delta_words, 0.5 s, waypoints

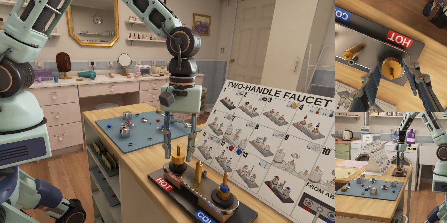R 39 266 463, 1 100 -1, -98 1 21, 45. Base. Camera 362, 1 31 95, 100 -3 0

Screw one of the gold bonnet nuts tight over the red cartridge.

R right 0 ccw 59 B500500500
